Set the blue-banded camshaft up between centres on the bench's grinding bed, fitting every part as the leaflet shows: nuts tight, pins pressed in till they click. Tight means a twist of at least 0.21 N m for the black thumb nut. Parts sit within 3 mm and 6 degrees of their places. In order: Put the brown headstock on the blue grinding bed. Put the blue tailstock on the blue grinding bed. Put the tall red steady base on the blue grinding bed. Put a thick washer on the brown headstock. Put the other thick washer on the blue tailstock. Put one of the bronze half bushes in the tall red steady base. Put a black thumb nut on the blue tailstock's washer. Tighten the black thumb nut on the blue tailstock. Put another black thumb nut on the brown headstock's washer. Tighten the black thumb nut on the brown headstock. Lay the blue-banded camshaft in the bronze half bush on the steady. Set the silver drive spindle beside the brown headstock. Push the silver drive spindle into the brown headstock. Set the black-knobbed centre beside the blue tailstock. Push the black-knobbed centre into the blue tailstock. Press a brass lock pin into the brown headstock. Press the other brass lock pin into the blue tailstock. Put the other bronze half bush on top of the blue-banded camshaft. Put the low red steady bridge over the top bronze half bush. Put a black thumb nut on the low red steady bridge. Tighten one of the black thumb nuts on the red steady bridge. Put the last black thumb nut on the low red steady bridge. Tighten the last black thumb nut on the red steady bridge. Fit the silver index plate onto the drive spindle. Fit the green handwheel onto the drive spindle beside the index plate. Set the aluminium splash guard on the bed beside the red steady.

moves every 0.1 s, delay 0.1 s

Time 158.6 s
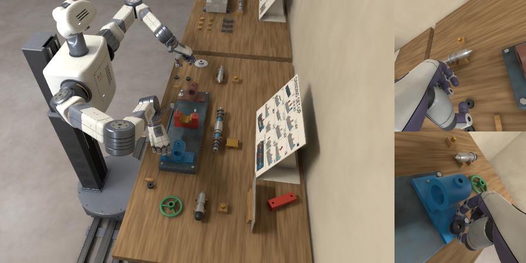C548 R463770467500600500539500408004t503535623i521563625m506545570r490541563l479540557e437690417 L484753601500600499402500479019t517477607i517429608m506457575r490460566l479461559e413703667

Rt516512497
Rt513509498i499489497
Rt513500500i499497499
Rt513492502i498506500
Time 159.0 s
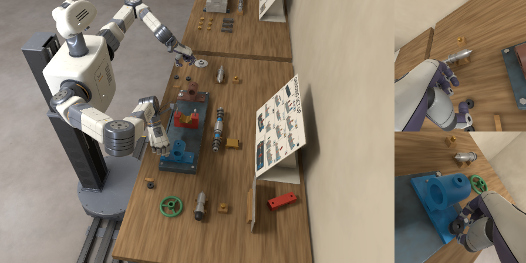C548 R463770467500600500539500408006t504534623i517564625m506545570r490541563l479540557e437690417 L484753601500600499402500479019t517477607i517429608m506457575r490460566l479461559e413703667

Rt513491502i498507500
Rt509494501i498505500
Ri499502500
Rt499499500i501501500
